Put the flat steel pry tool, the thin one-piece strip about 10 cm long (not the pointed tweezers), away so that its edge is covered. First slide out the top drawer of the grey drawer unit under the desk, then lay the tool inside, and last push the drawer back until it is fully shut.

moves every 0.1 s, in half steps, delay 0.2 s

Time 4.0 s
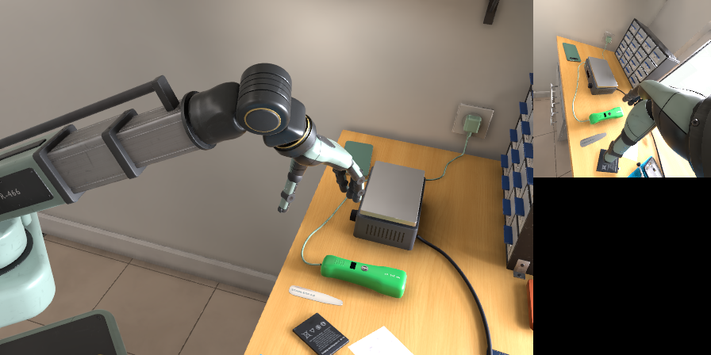C536 R527635422500600500589500545096t515488623i521606624m504606625r487607622e483596412

hold
R489502511496496500500t500503501i500497501m500496500r500496500
R469504528492490498500t500507501i500493501m500493500r500493500
R443510551484482499500t500510501i500490501m500490500r500490500
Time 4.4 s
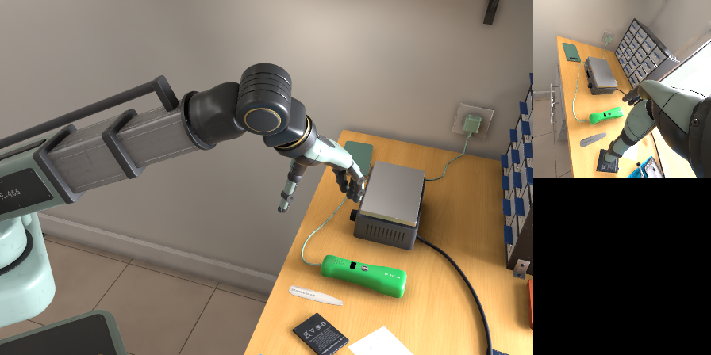C536 R526635423500600499589500546096t515489624i521604625m504604625r488604622e483596412

R420514572478474497500t500511500i500490500m500489500r500490500
R406516583472470497500t500510500i500490500m500489500r500490500
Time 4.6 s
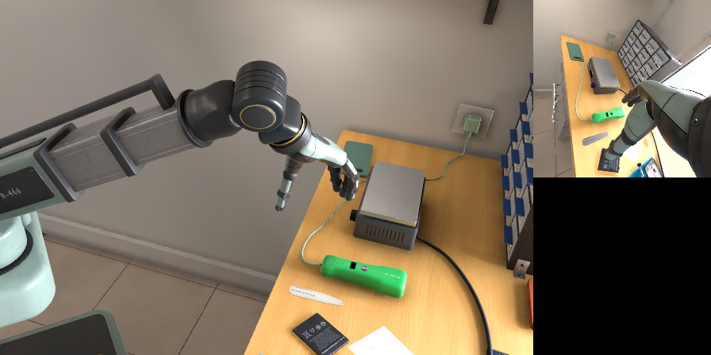C536 R521636427501600494586502551085t515497624i521596626m504598625r488598622e479597416

R399518589470468498500t500510500i500490500m500489500r500490500
R399522589470466498500t500511500i500490500m500490500r500489500
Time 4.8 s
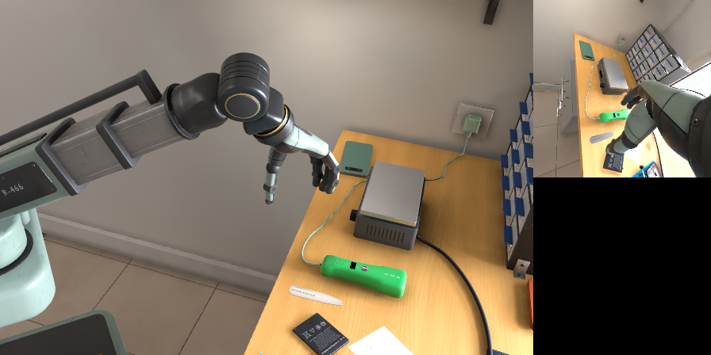C536 R515637433502599488582505557075t515502624i521592625m504592625r488593622e472598424

R403524591470466498500t500511500i500490500m500489500r500489500
R414534589470466498500t500511500i500489500m500489500r500489500
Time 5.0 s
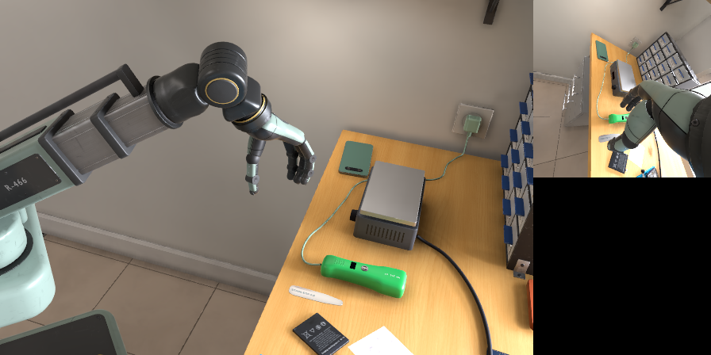C536 R506639441505598478576510564062t515508624i521585626m504585625r488586622e464600433

R428542586470466498500t500510500i500489500m500489500r500489500
R444554583470466498500t500508500i500495500m500495500r500495500
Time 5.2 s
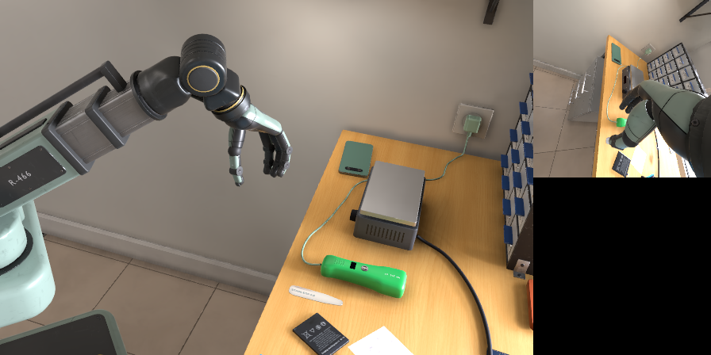C536 R498642448508595470569516570049t515515624i521578626m504578625r488579622e457602442

R458562578470464498500t500502500i500496500m500496500r500495500
R474572575470464498500t500503500r500498500
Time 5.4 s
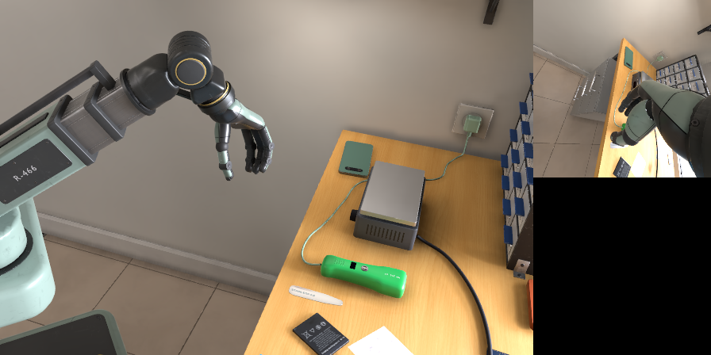C536 R493646455512592462562523575037t515520624i521572626m504573625r488573622e452606450

R488580571470464498500t500504499i500495499m500498499
R499586566470466498500t501516497i500490498m500495499
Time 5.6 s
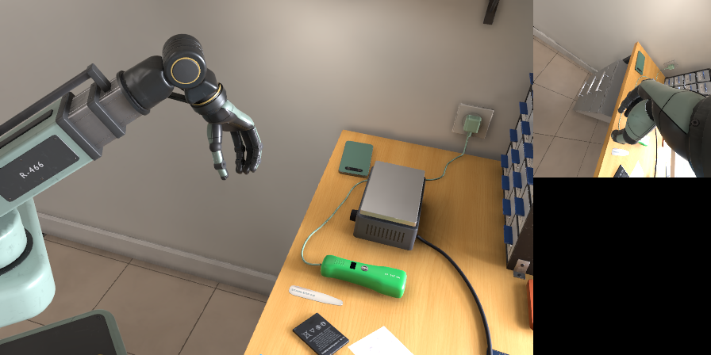C536 R491654463519586453551532580034t515522624i521571626m504571625r488571622e450611457

R509590562470466498500t500501500i500499500m500499500
R515592557470466498500t500496501i500503501m500501501
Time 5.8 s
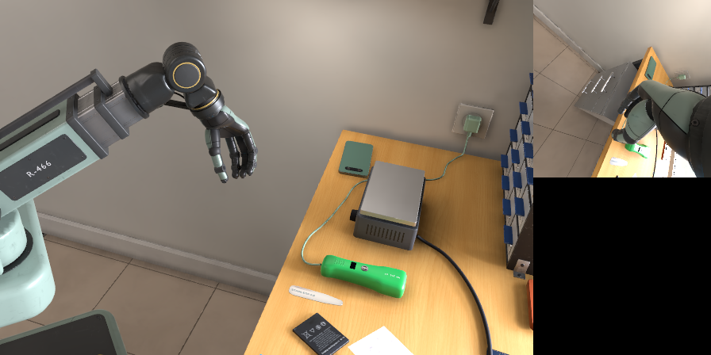C536 R491659468523583449545538581026t515527623i521567625m504570625r488571622e449617464

R519594557470464498500
R519592555472464497500m500501500
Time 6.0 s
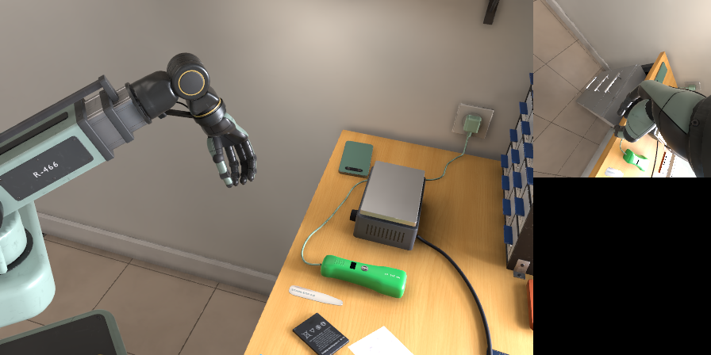C536 R492667472529577443537545581027t515527624i521568625m504569625r488571622e449623470

R519592555472464497500t500499500i500501500
R519590553472464497500
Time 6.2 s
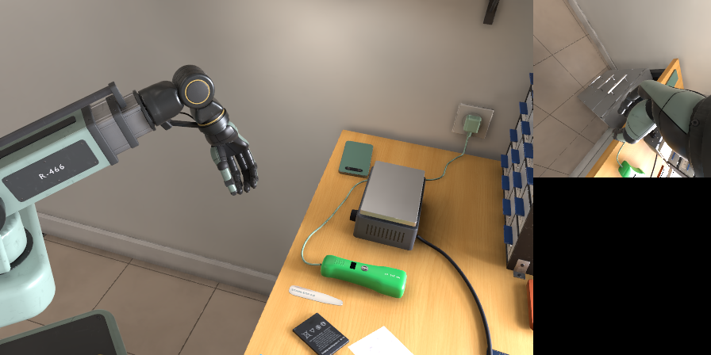C536 R495677478537570439527555579032t515523624i521570626m504570625r488571622e450630476

R519590553470464496500
R519590553470464496500
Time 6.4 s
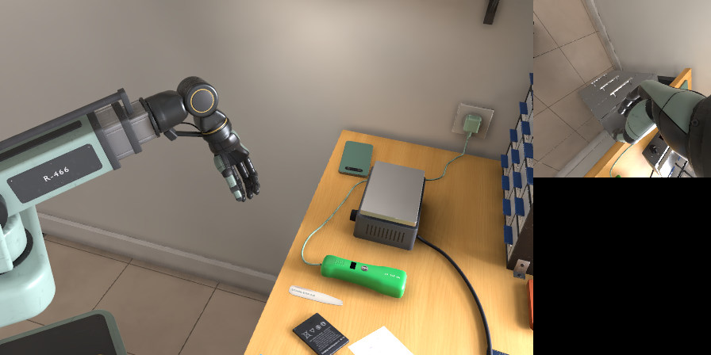C536 R496683482542566438521560577032t515523624i521570626m504570625r488571622e451637481

R519590551470466498500
R519590551472466497500
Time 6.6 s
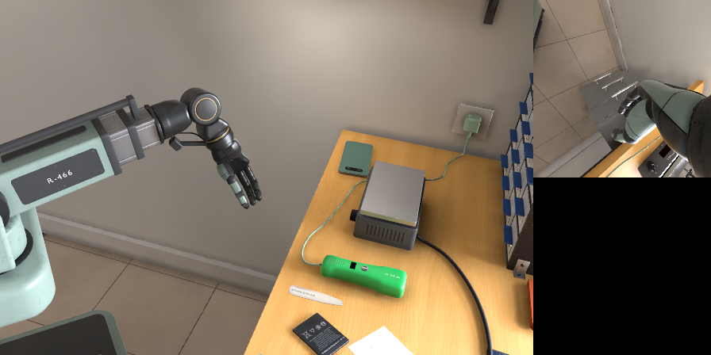C536 R498691486550559436514567573032t515523624i521570626m504570625r488571622e452644487

R519590551472466497500
R519592551470464498500
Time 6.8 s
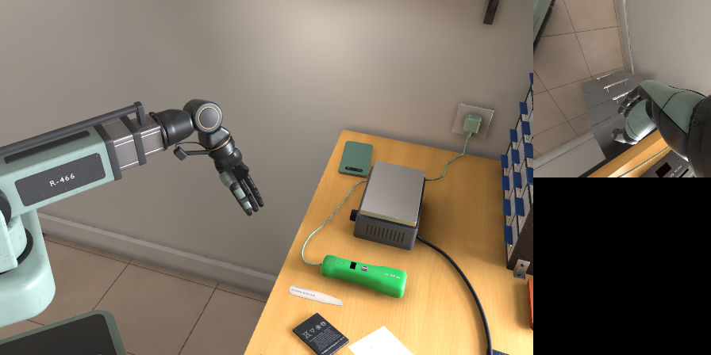C536 R500699491556553436507574567032t515523624i521570626m504570625r488571622e452651492

R519592551470464498500
R519594551470464498500
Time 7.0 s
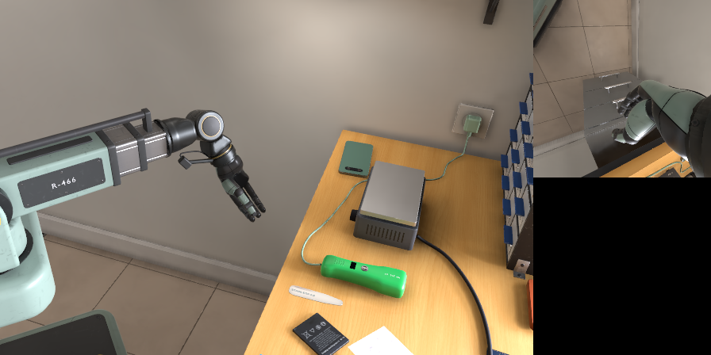C536 R502707495563546438501580560032t515523624i521570626m504570625r488571622e453659497

R521594551470466498500
R521596553470466498500
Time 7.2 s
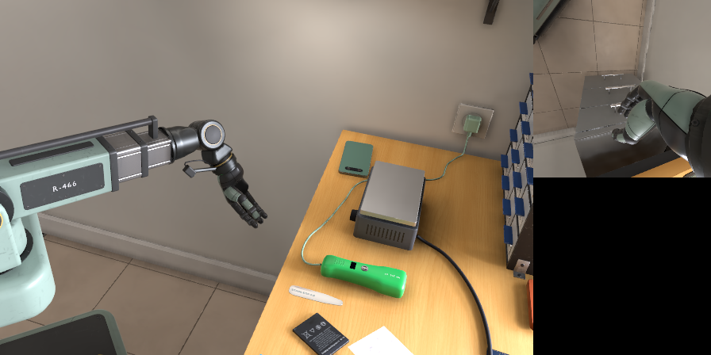C536 R505717501572538442494586550032t515523624i521570626m504570625r488571622e453667502

R523596553470464498500
R525596549470464498500
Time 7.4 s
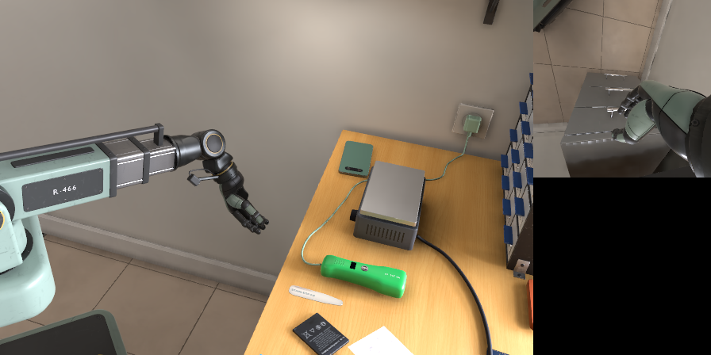C536 R507723504576534445491590543032t515523624i521570626m504570625r488571622e454675507

R530594542470464498500
R540590532470466500500
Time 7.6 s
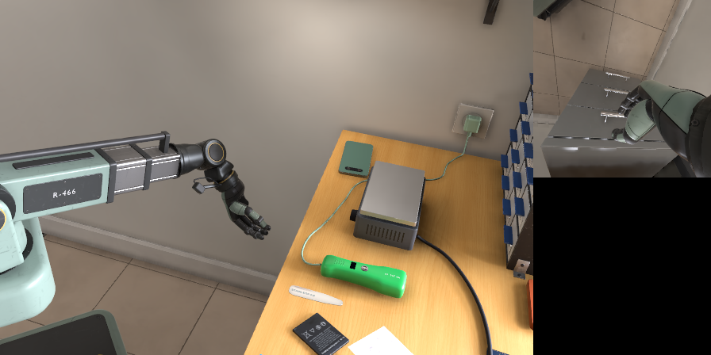C536 R509731509582528451488594533032t515523624i521570626m504570625r488571622e455684512

R551582519472466499500
R554568507474470499500
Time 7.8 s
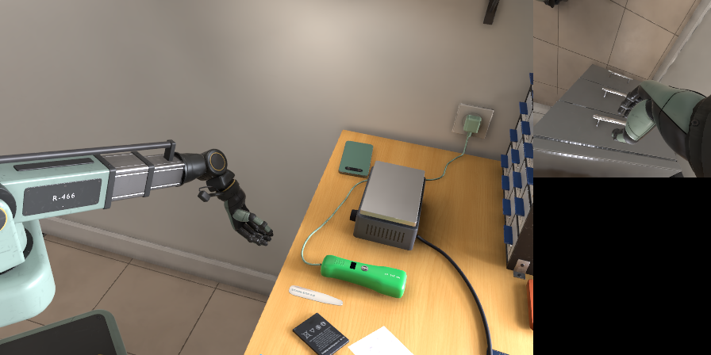C536 R512739512587523457485596523032t515523624i521570626m504570625r488571622e457692515

R552550495478476499500
R538530492486484499500
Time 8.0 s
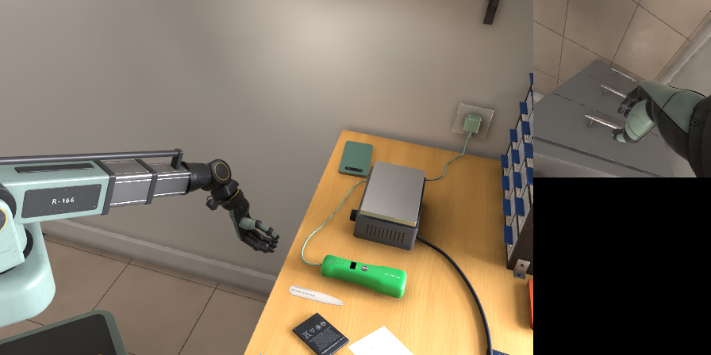C536 R519747514592519465484598511032t515523624i521570626m504570625r488571622e460699516

R522514495
R508504498498496500500
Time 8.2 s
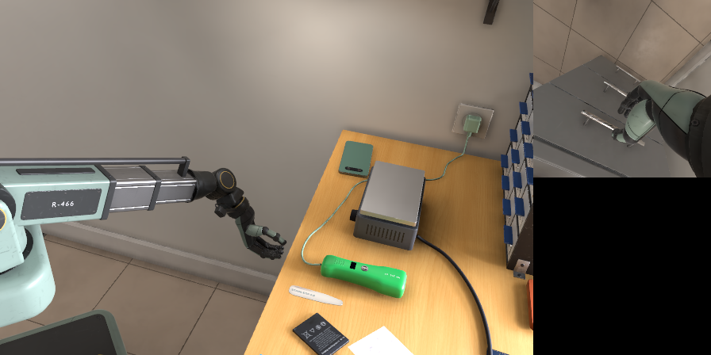C536 R522749513593517469484598506032t515523624i521570626m504570625r488571622e463703516

hold
hold
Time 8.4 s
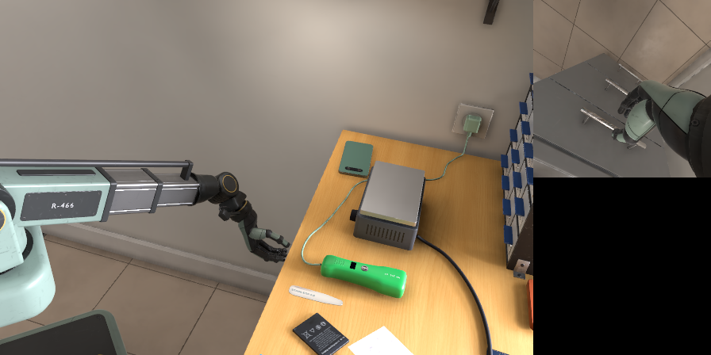C536 R522750513594517469484598505032t515523624i521570626m504570625r488571622e463704515

hold
hold
R520502495t500502500i500497500m500498500r500498500
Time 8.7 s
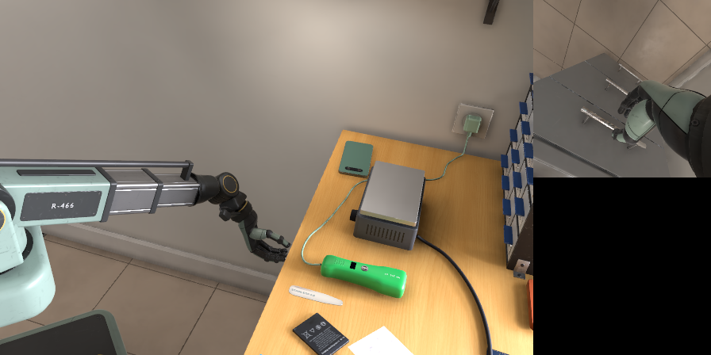C536 R523750513594517470483598505032t515523624i521570626m504570625r488571622e463704515

R539504488t500505500i500494500m500495500r500495500
R553506485r500495500
R551506485t500504500i500494500m500495500r500495500
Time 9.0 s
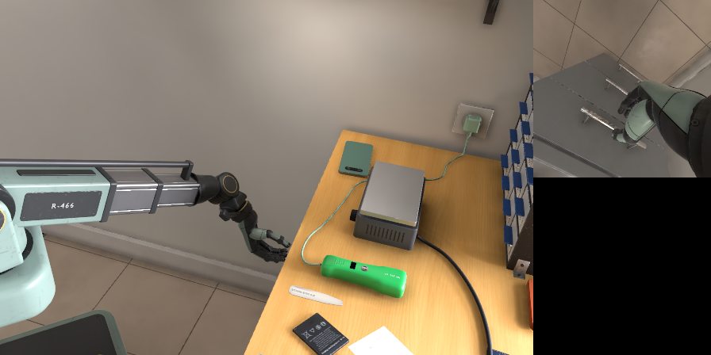C536 R524750512594517470483598505030t515524624i521569626m504569625r488570622e466704515

R541506488t500504500i500494500m500495500r500495500
R530504490t500504500i500494500m500495500r500495500
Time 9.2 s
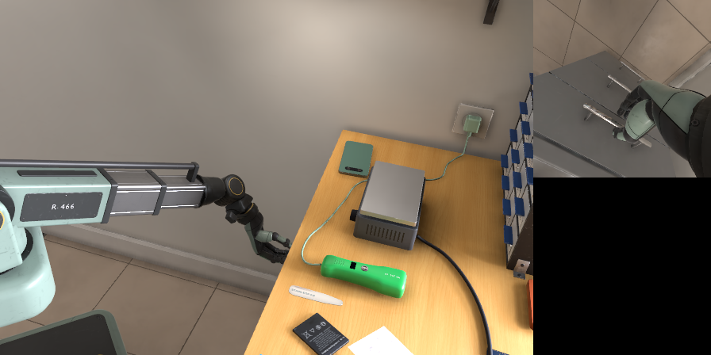C536 R530750511594517470483598505022t515528624i521564626m504565625r488566622e470705514

R518502495t500504500i500494500m500495500r500495500
R512500497t500504500i500494500m500495500r500495500
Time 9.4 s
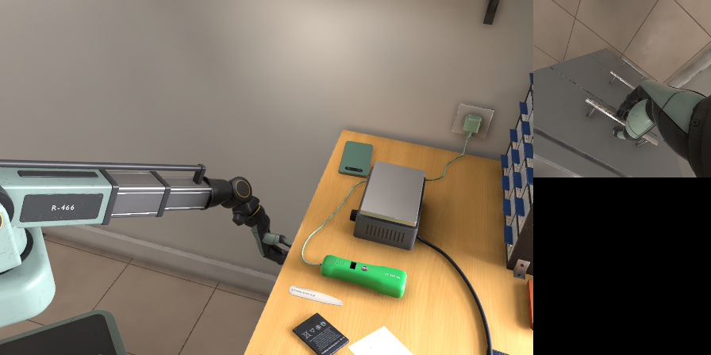C536 R532751510594518470483598505017t515530624i521561626m504563625r488563622e473706513

Rt500504500i500494500m500495500r500495500
R504500498t500504500i500494499m500495500r500495500
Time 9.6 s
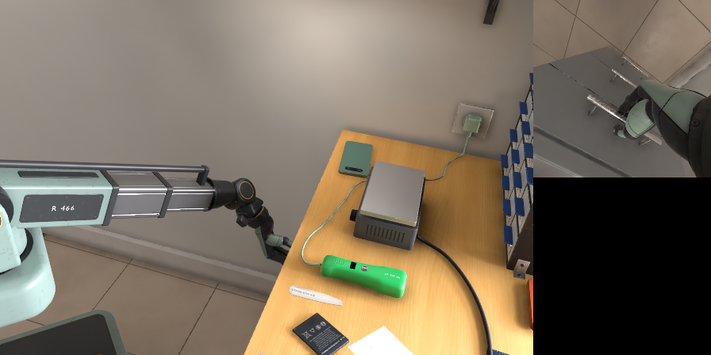C536 R534751509594517470483598505010t515533624i521556626m504559625r488559622e474706513

Rt499504500m500495500r500494500
Rt499505500m500495500r500495500
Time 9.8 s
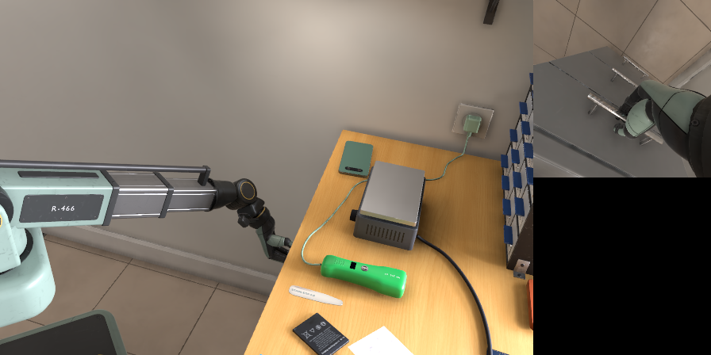C536 R534751509594517470483598505005t516535624i521554626m504556625r488557622e474706513

Rt500505500i500499500
Rt500505500
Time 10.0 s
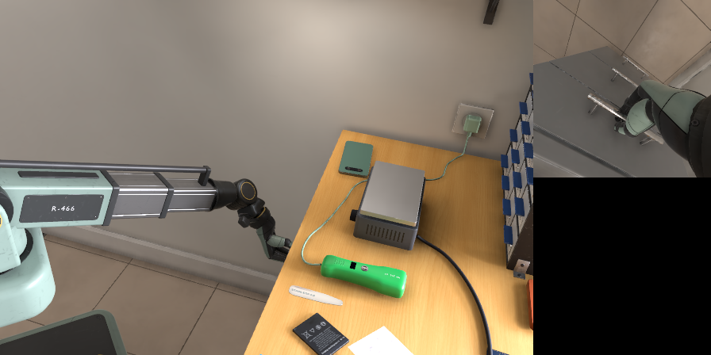C536 R534751509594517470483598505000t515537624i521551625m504553625r488554622e474706513

R496498502t501505498i500497499m500498499
R488498503t502521491i499487495m500494497r500495500
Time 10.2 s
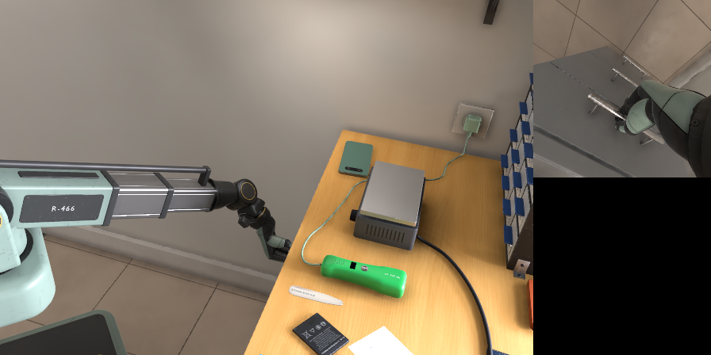C536 R534751509594517470483598505000t515539625i521551625m504551625r488552622e474706513

R472500507t505535480i498478489m501489494
R453500512t506541474i497474486m501488493
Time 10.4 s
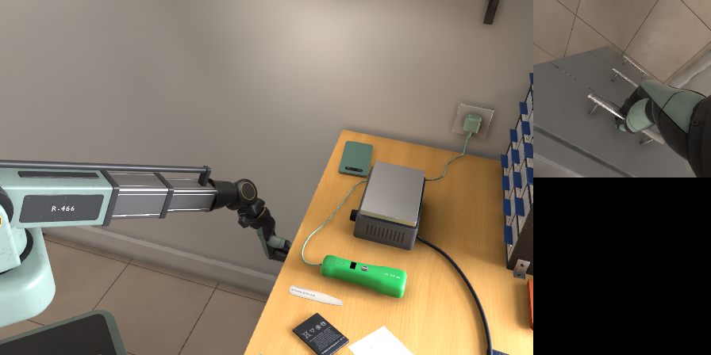C536 R534751509594517470483598505000t515541624i521551625m504550625r488551622e474706513

R425500522r501493496
R399500529
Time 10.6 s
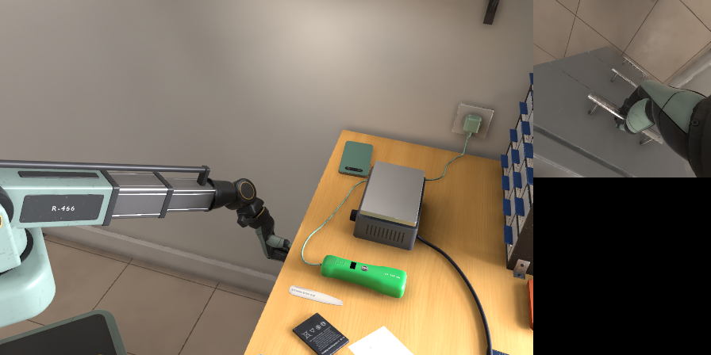C536 R532751510594517470483598505000t515543623i521550625m505546623r487548622e472706513

R382500534
R374500537i497474485m500492495r502496498
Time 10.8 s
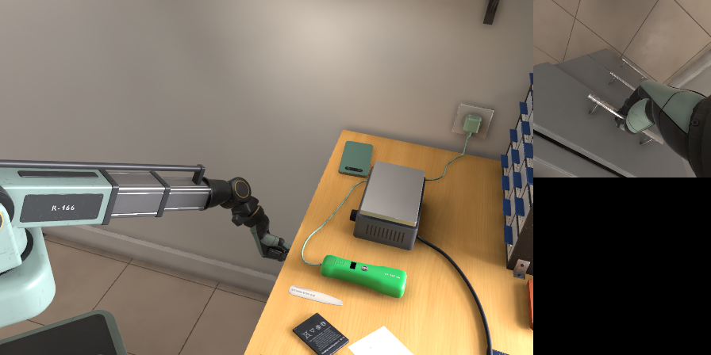C536 R526751512594517470483598505000t515543623i521550625m505546623r487546621e465705515

R368500539
R366500539
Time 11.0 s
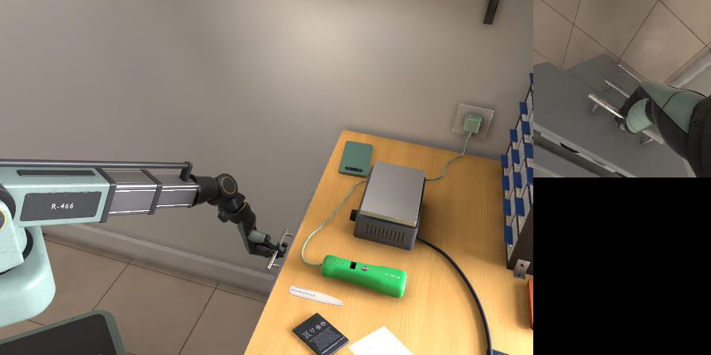C536 R516751515594517470483598505000t515543623i521550625m505546623r487546621e456705517

R366500539i497475486r501497498
R368500539
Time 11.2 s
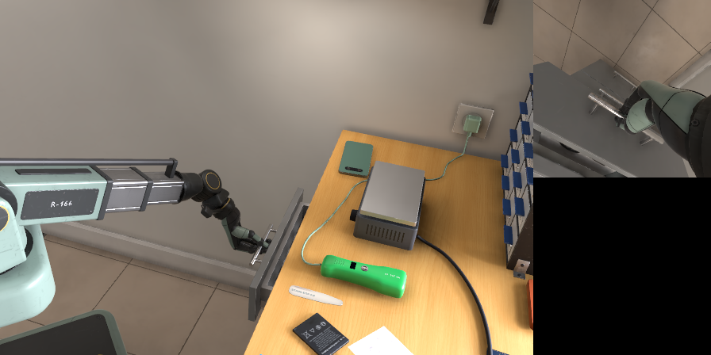C536 R505751519594517470483599505000t515543623i522550625m505546623r488546621e446705520

R374502537
R386502532r500498499
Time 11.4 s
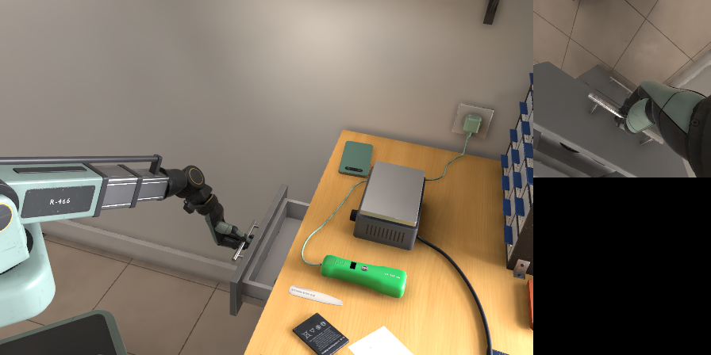C536 R494751522594517470484599505000t515544623i521550625m505546623r488546621e436704523

R405502527
R427500520
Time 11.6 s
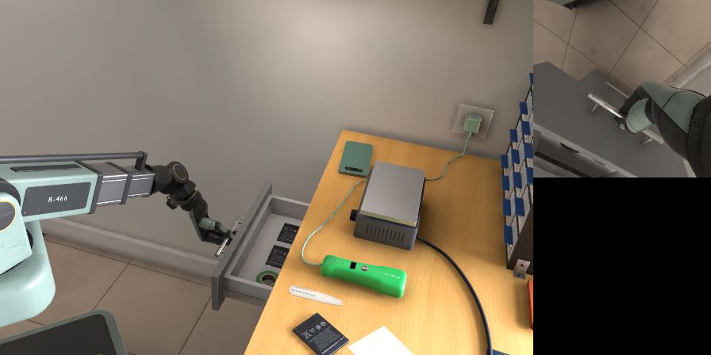C536 R481751527594517470484599505000t515543623i521550625m505546623r488546621e427704525

R453500512
R470500508
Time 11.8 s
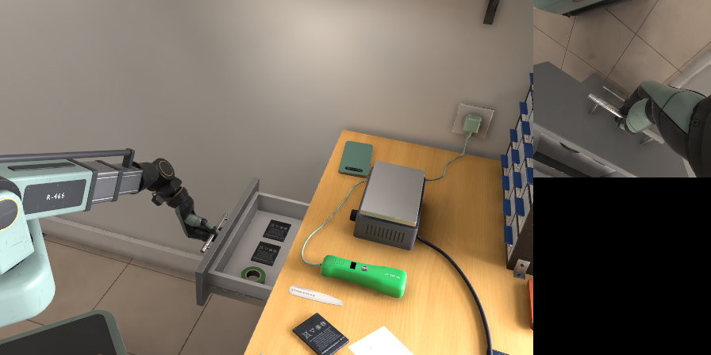C536 R475751528594517470484599505000t515544623i521550625m505546623r488546621e422704526

hold
hold
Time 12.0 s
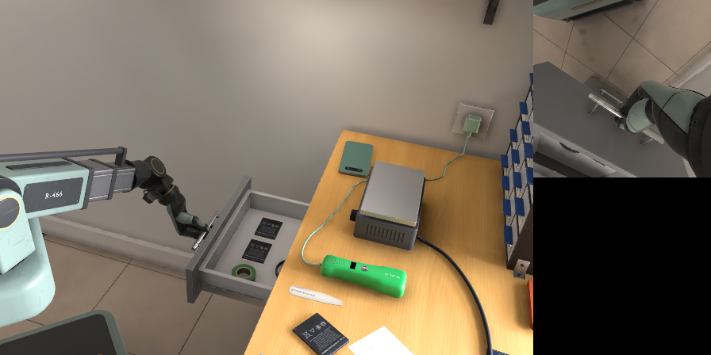C536 R471751530594517470483598505000t515544623i521550625m505546623r488547621e419704527

hold
hold
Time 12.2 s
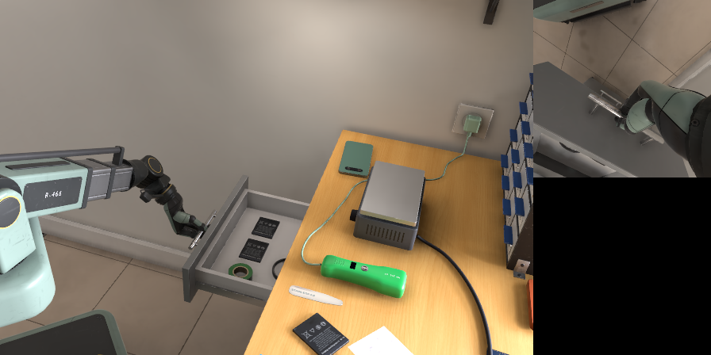C536 R470751530594517470483598505000t515544623i521550625m505546623r488547621e419704527

Rt503521490i498486494m500496498r500499500
Rt500499500i500499500m500499500r500499500
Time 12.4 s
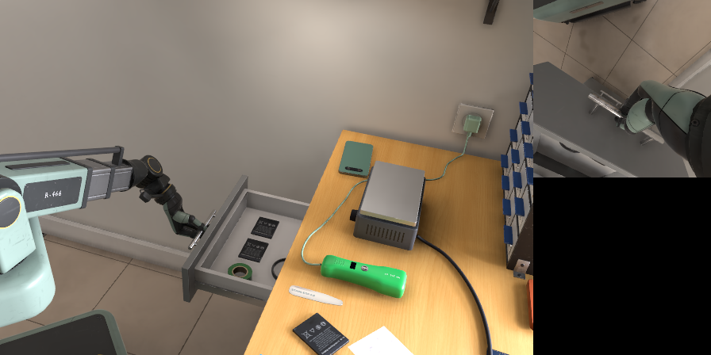C536 R470751530594517470483598505000t515544623i521550625m505546623r488547621e419704527

Ri501500500m500501500r500501500
R500500500
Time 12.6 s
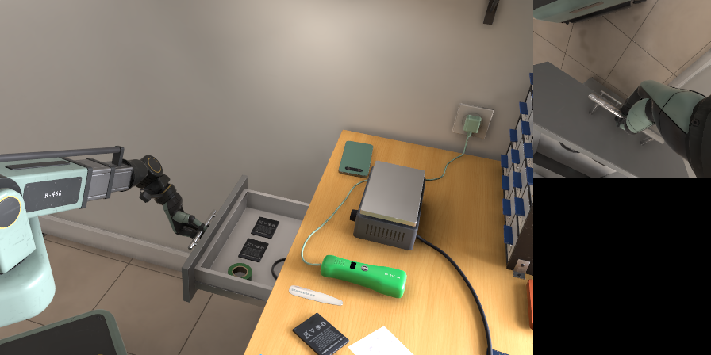C536 R470751530594518470483598505000t514543623i518551625m505546623r488547621e419704527

Rt500501499i501500499m500501499r500502500
Rt500500499m500502500r500502500
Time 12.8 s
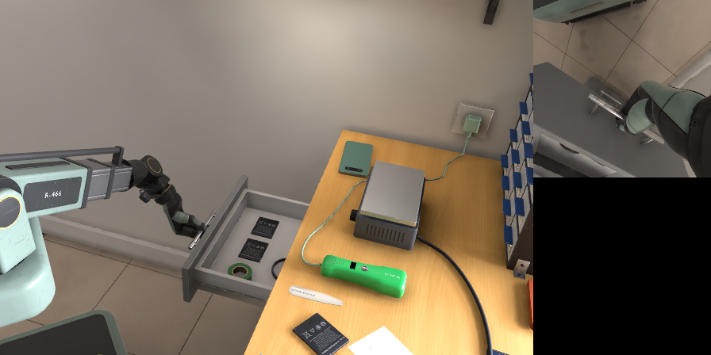C536 R470751530594517470483598505000t515541624i521552626m505547623r488547621e419704527

Rt500497500i500505499m500505500r500505500
Rt499491501i500510500m500511501r500512500
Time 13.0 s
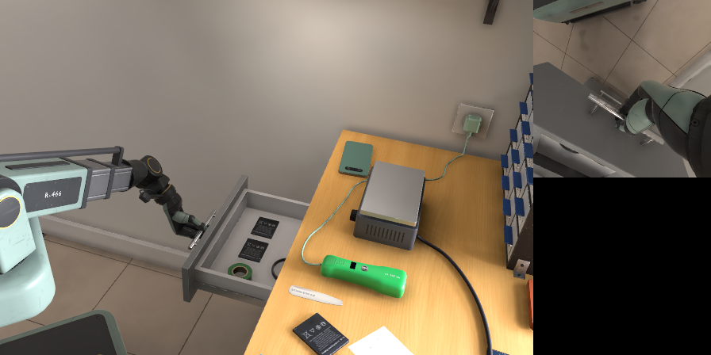C536 R470751530594517470483598505000t515541623i521552625m505548623r488549621e419704527

Rt499487501i500512500m500514501r500516501
Rt500486501i500513501m499516502r500512500
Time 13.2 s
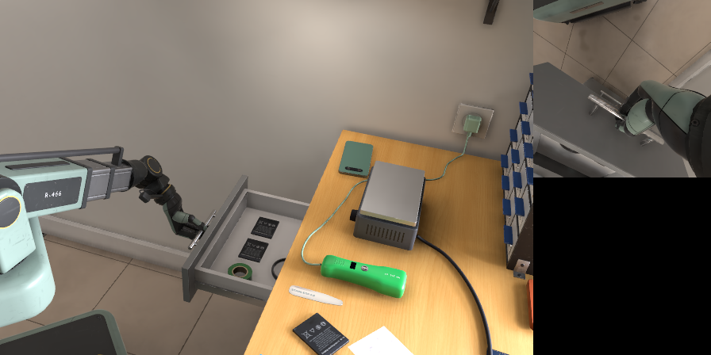C536 R470751530594517470483598505002t515537623i521557625m505552623r488553621e418704527

Rt500487500i500511500m499514501r500513500
Rt500492500m499510501
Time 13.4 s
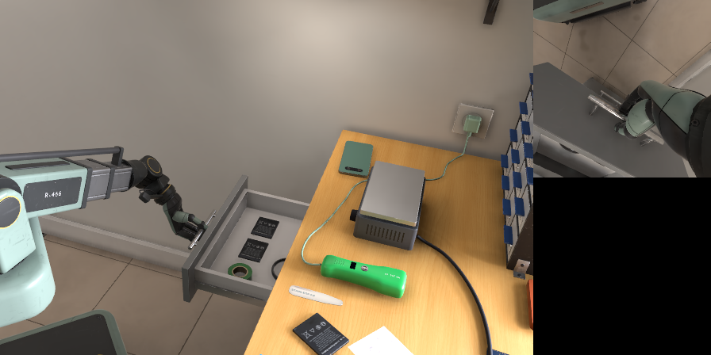C536 R470751530594517470483598505016t515530624i521563625m505560624r488562622e418704527

Rt500497500
hold
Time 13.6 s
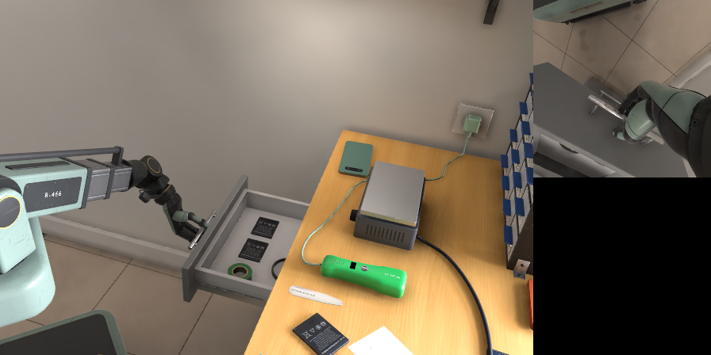C536 R470751530594517470483598505034t515522624i521571625m504570625r488571621e419704527

R494498502
R482496505
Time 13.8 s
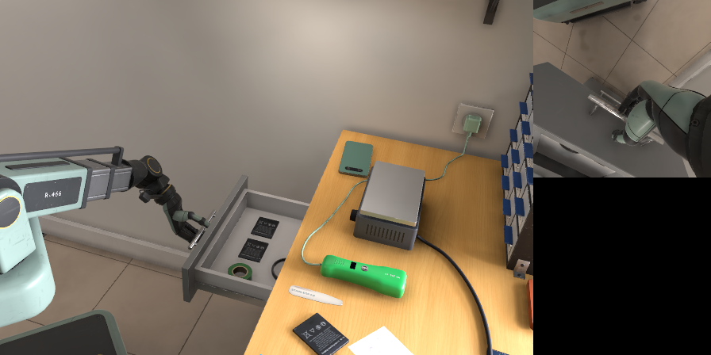C536 R470751530594517470483598505036t515521624i521572625m504572625r488572621e419704527

R464492510
R451488515
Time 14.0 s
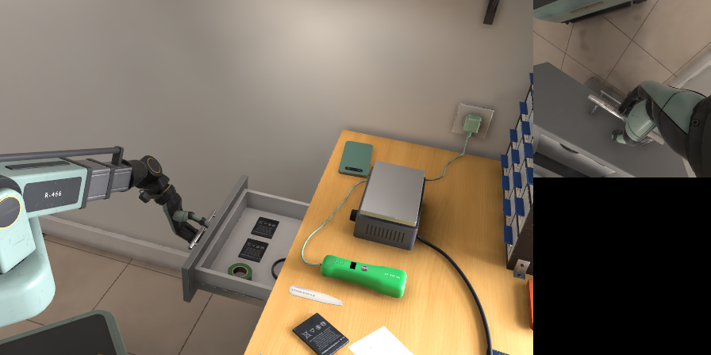C536 R469751530594517470483598505036t515521624i521572625m504572625r488572621e418704527

R447482517
R453478514
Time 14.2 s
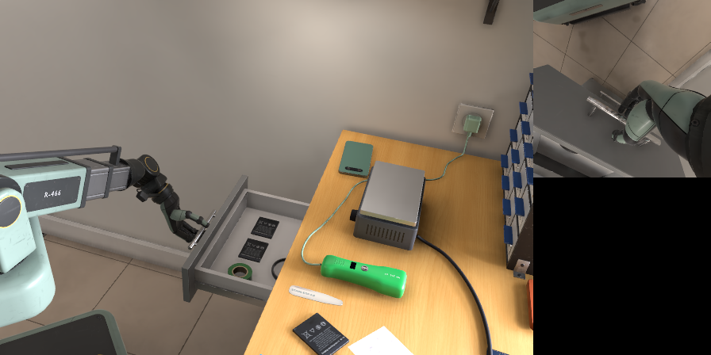C536 R465750532594517470483598505036t515521624i521572625m504572625r488572621e414703528

R466478510
hold
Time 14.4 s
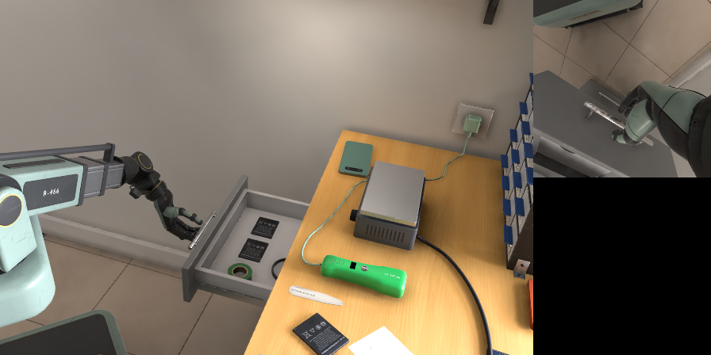C536 R461749533594517470484598505036t515521624i521572625m504572625r488572621e411702529

hold
hold
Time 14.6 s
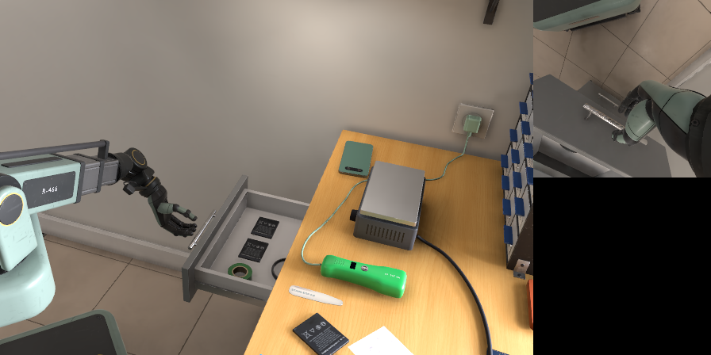C536 R458747534594517470483598505036t515521624i521572625m504572625r488572621e409700530

hold
hold
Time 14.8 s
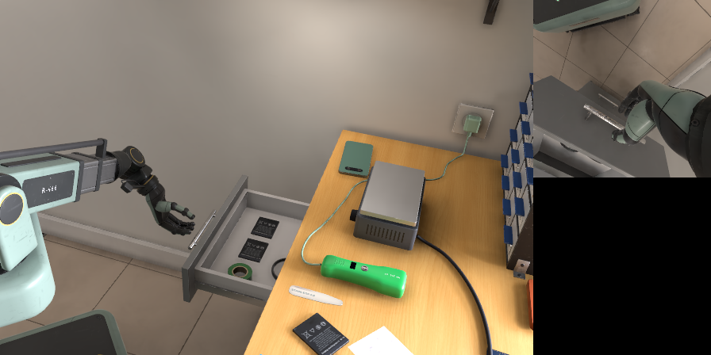C536 R458747534594517470483598505036t515521624i521572625m504572625r488572621e409700530

hold
R502498500
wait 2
R502494498
R502482498e500484498
R502464500e500466498
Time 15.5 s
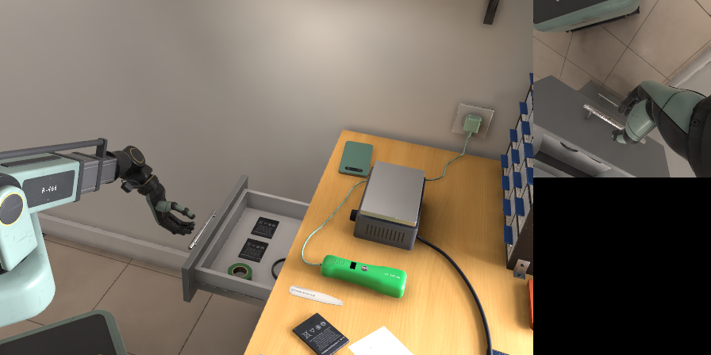C536 R458746534594517470483598505036t515521624i521572625m504572625r488572621e409700530

R500446500e500448500
R500438500e500440500
